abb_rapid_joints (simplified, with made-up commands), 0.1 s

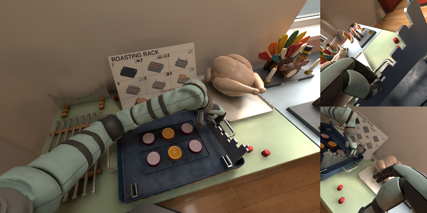R joints 17 80 22 108 137 -96 17, 441 -368 252, -5 19 -98, 77 64 9, 80, tips 12 -7 104, 17 85 105, 3 85 106. L joints 67 21 -45 94 77 -84 31, 511 -84 95, 1 -7 -100, -47 88 -6, 0, tips 14 -34 103, 18 -46 104, 4 -45 105. Torso joints 178. Base. Head 16 37. Camera 186 21 532, 63 22 -75, 27 -96 -6
T_ROB_R: MoveAbsJ [16.6,79.9,22.3,108.5,137.3,-95.6,16.5], v10, fine, tool0;
T_ROB_R: g_MoveTo 79.6;
T_ROB_R: Set_thumb [12.5,-6.9,104.3];
T_ROB_R: Set_index [17.4,85.5,105.4];
T_ROB_R: Set_middle [3.1,85.2,105.7];
T_ROB_L: MoveAbsJ [66.6,20.9,-44.8,94.2,76.8,-83.5,31.4], v10, fine, tool0;
T_ROB_L: g_MoveTo 0.0;
T_ROB_L: Set_thumb [13.7,-33.8,103.5];
T_ROB_L: Set_index [17.6,-46.0,104.5];
T_ROB_L: Set_middle [4.5,-45.3,105.2];
Set_torso [177.9];
Set_base [0.0,0.0,0.0];
Set_head [15.8,36.8];

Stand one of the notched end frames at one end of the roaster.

T_ROB_R: MoveAbsJ [16.6,79.9,22.4,108.5,137.3,-95.6,16.5], v10, fine, tool0;
T_ROB_R: g_MoveTo 79.8;
T_ROB_R: Set_thumb [12.5,-7.1,104.8];
T_ROB_R: Set_middle [3.2,85.4,105.7];
T_ROB_L: MoveAbsJ [65.9,21.3,-43.6,93.0,79.9,-81.7,26.4], v50, fine, tool0;
T_ROB_L: Set_thumb [16.0,-66.8,82.5];
T_ROB_L: Set_index [16.1,-23.6,91.4];
T_ROB_L: Set_middle [4.1,-30.9,96.2];
Set_base [0.0,0.1,0.0];
